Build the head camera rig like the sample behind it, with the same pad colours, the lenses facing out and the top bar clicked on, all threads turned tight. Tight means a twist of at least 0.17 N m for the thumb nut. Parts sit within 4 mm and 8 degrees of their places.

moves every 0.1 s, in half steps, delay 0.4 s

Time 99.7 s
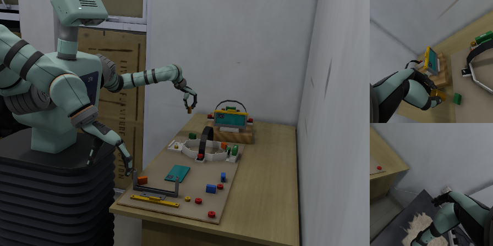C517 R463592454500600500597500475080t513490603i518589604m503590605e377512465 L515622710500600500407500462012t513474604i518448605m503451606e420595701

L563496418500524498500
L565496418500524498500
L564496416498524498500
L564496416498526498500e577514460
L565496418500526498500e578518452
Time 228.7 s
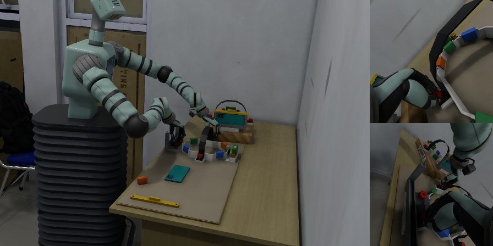C517 R500653671501600499585500552010t511528604i517552606m504550604e462612588 L543655696500600500402500520011t512473604i518450605m503449605e479591761

R495496497500400500500m500498498 L498496498502402500500i500500499e499536464
R493496497500392502500t498501499i500501500 L500496498502394498500i500501500m500501500
R495498497500390502500t499500500m501497498 L500504498501422496500i500501500
R500500498502390502500 L498514498502466498500
R502500500502392502500 L498514500500518500500
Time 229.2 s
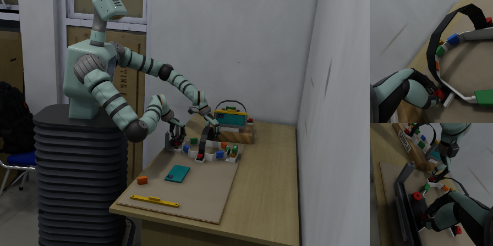C517 R500652671500600499594500534014t514527605i517550605m503555608e461615591 L543655696498600500408498539013t512473604i518447606m503448605e478590763

R504498499500394502500e534466525 L494512503500570502500m500499501
R502502502502422502500 L492512503500598502500
R501510504502464502500 L492514503500604502500
R500514500500514500500 L494504503500580500500m500498502e505472518
R499514496498566500500m499502501 L496492503498538500500i500501499
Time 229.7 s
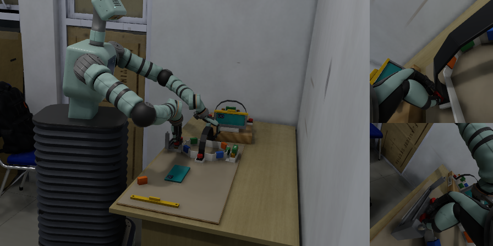C517 R499652671501600498529502596012t513527604i517551605m504552606e470595582 L543655696500600500401500487011t512473604i518448606m503450604e479595755

R497514496498598500500m499502502 L498488500500486502500m500498502e498506500
R496514499500608500500t499500500m499502502 L500492498500436502500e494530487
R496512499502610500500 L502498500500406500500m500501500
R498512498502610500500m500502503e458592533 L504500499500394498500
R498512498502612498500e462594554 L502502498502416498500m500501499
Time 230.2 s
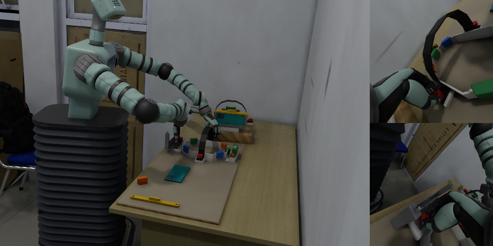C517 R500653671501600499498501600011t513527604i517551605m504550604e471594583 L543655696500600500419500559012t513472604i518448606m503449605e479588763

R498512500502612498500 L500510498502460498500
R498504500502586498500t500499501m500503504 L498514500502514500500i500500501
R498490500502542500500 L496512501500566502500
R498486500500490500500m500503503 L494512501500596502500m500499502
R500490500500438500500 L494512501500604502500
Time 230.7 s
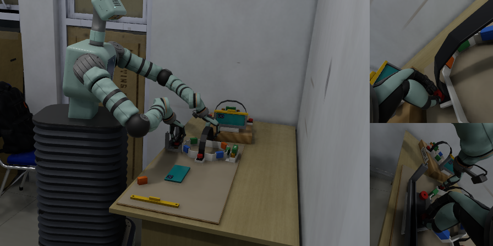C517 R500653671500600498589501547010t513528604i517552605m503550604e463611588 L543655696499600500401499489012t513473604i518449605m503449606e478596755

R500496498500406502500m500499498 L496506503500584500500m500499502e505470521
R500498498502394502500m500498498 L496494503500542500500m500498502
R498498498502392502500 L496488503500494502500i500499500m500498502
R498498498500394502500 L496490501500444502500m500498502
R498498498500396502500 L498496500500410500500m501500500
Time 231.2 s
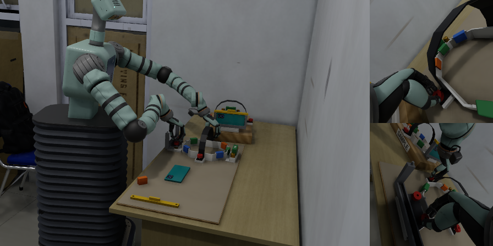C517 R499651671500600498595500531013t513527605i517552605m503553608e461616592 L543655696500600501410499544011t512473604i518449605m503449604e478592762

R500498498502396502500 L500498500500398498500m500501499
R502496500504410501500 L500502498500410498500
R500496502504450501500 L498510498502450498500
R498496502 L498514500502502498500
L494512501500556500500
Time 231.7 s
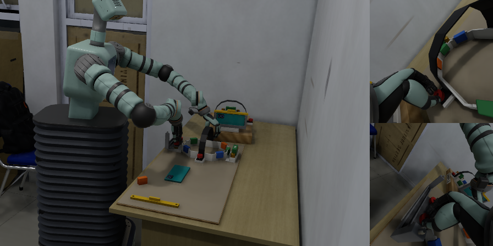C517 R499652671500600498525502597012t513527605i517552605m503551605e469596581 L543654696499600500403498526012t512473604i518448605m504448606e479591761

L492512501500592502500e497478545
L494512503501604504500m500498502
L497508505500590502500i500501500
L499496504498550500500
L496488503498504500500t499502501m500497503
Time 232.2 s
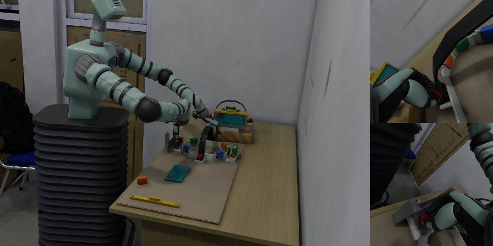C517 R499652671500600500484500599012t513527605i517552605m503551605e473593585 L543655696500600500400500495011t513473604i518448605m503450604e478594757

L496490501500450500500e493524493
L498494500500412500500
L500496500500396498500m500500499
L500498498502406498500m500501499
L498498498502446498500
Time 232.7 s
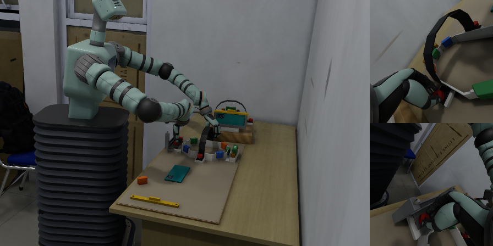C517 R500652671500600500484500599012t513527605i517552605m503551605e473593585 L543655696499600500418499557012t513473604i518448606m503449606e479588764

hold
L498498500
L498498500500500500500
hold
hold
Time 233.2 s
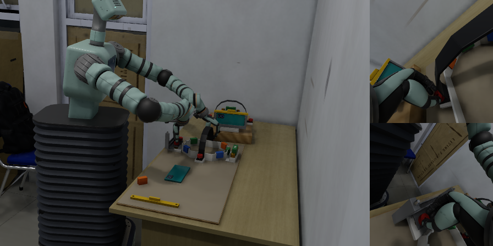C517 R500652671500600500484500599012t513527605i517552605m503551605e473593585 L543654696500600500401500485013t512474605i518449606m503448606e478596754

hold
R498500498
hold
hold
R498508498498500500500 L498508502
R498514498498508500500 L498516502500508500500
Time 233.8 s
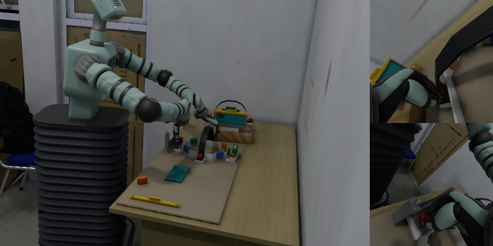C517 R500652671500600500484500599012t513527605i517552605m503551605e473593585 L543655696500600500401500484012t512474605i518449606m503448606e478596754

R498516498498546500500e488512486 L496512501500544500500
R498516498498586500500t500501499m500501501e476518473 L496512501500584502500t500499499
R497514496498600500500m500502502e469538480 L496512501500600502500
R498514498500602500500m500501502 L496510503500598502500
R498514498502606500500 L496500503500564500500t501500500
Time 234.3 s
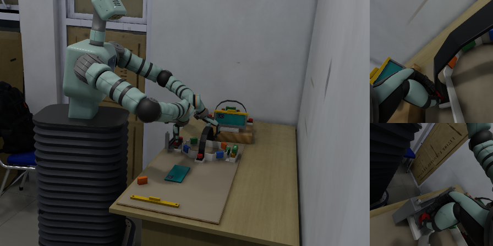C517 R500653671501600500486500599012t512527605i517552605m503551604e472593585 L543655696500600500401500487012t512473605i518449605m503449605e478596754

R498512498502610500500 L498488502500518500500m501502500
R498512498502608500500 L498488500500466502500
R498510500500602500500m500502503 L498494498500424502500
R496500501500570500500t500501500 L500498498500402500500
R496488499i501499501m500503504 L502498500500396498500m499500500e508522442
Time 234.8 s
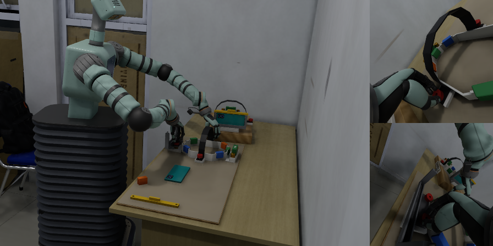C517 R500653671501600499569500573011t513527604i517552605m503550603e465604583 L543655696501600500419500559012t512473604i518448606m503447606e478589763

R496486499500470500500m500503503 L502504498502430498500
R496492499500420500500m500501501 L499512496
R496498499500396502500i500500499m500499498 L496514499500530500500
R496500499500392502500t500499500 L494512501500578502500m500498501
R500500500500392502500 L494512503500600502500m501498502
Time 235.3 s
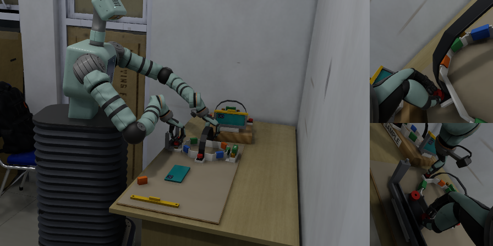C517 R500653671500600499599500510011t513527604i517552605m503551605e459620597 L543655696499600500400499506011t513473604i518449606m504449605e479593756

R502500500501394504500 L492512503500602502500t499501501m501497503
R504498497501396504500 L496502503500572500500e505474518
R504498497502396502500 L496490503t499502501
R502504500504424501500i499500500 L496490501500476500500t499502500i500501499e496514501
R498512500 L498494500500428500500m500497502e491534483
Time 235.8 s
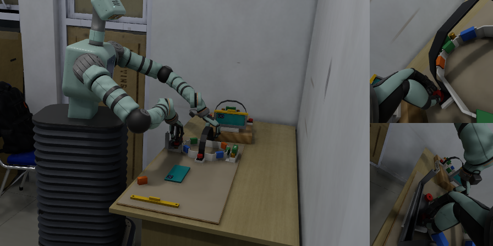C517 R499652671501600498563501578011t513527604i518551605m503552605e466601582 L543656696500600501403499522010t513472604i518448606m503450604e478591761

R496514499500526500500i499499500 L498496500500402500500m500500499
R495514497498576500500m500504503e480514477 L500498498500394498500
R495514497498600500500i500500501e470534478 L502506498500424498500i500499501m499502499
R496514499500606500500t500501500m500505503e463560493 L502516498
R496514501500608500500 L500514500502526500500
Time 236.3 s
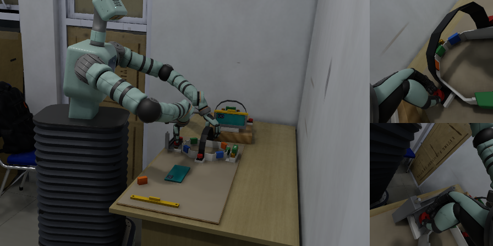C517 R500653671500600500485500599011t513527604i518551605m504549603e473593585 L543655696499600501407499537012t512473605i518449605m504447607e478591762

R498514500500610500500t500501501m500505504 L494514501502574502500t501499500
R500514502500610500500m500505504 L494514503500598502500m500498501
R500514502500606500500m500506504 L494514503500604502500m501498502
R498504500500578500500 L496504503500576500500i500501499
R498492500500536500500t501501500m499508504 L498492502498534500500t500502501i500502499m501498503e505478509
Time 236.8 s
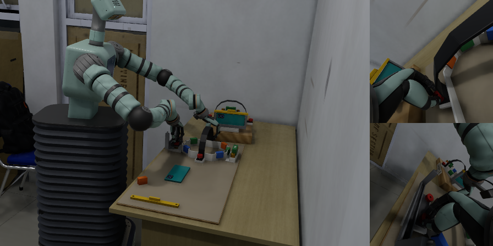C517 R500653671501600499557500582011t512527604i518551605m504549604e465603582 L543655696500600500401500488012t512473604i518448606m503450604e478595755

R498488498500482502500 L498488500500484502500m500497502e504488501
R496490499500432502500t500500499m499506502 L498492498500434502500m500497502
R493494497500404502500m500499499 L497496496500406500500m499500500
R493496497500392502500m501496498 L499496496500396498500m500501499
R495500497500390502500m501496498 L498502498502418498500
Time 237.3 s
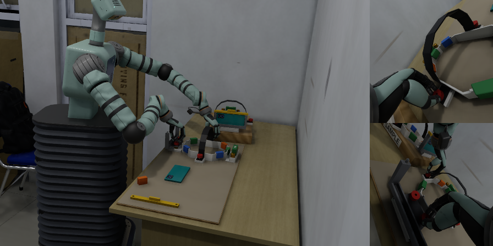C517 R500653671501600499599499510010t512527605i518551606m504550605e459620597 L543655696500600500419500559011t513472604i518448605m504450604e479588763

R500500498502392502500 L498514500502460498500m500501499
R502500500502392502500 L498516500500512500500
R504500499500392502500 L496512501500566502500t500499499
R502502502502416502500m500499500 L494512503500596502500e497474547
R501512504503460504500 L494514503500604502500m500499502
